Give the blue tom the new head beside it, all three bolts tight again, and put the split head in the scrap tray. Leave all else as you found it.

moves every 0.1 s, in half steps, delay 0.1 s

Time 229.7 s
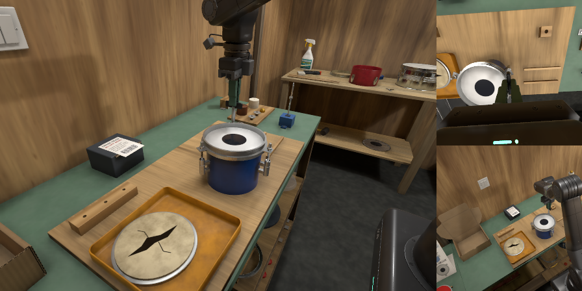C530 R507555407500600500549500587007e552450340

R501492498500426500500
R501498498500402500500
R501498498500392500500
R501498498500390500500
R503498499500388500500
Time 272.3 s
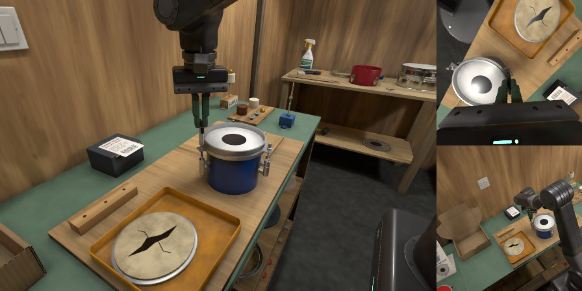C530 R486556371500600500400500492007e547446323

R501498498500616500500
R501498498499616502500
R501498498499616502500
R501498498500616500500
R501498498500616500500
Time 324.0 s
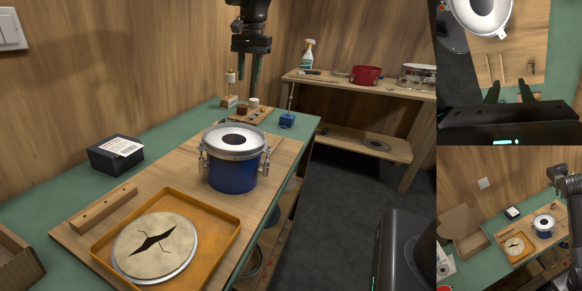C530 R519544432500600500414500552040e556454353

hold
hold
hold
hold
hold
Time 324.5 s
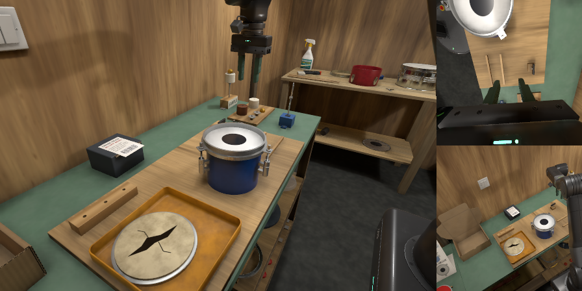C530 R519544432500600500414500552040e556454353

done
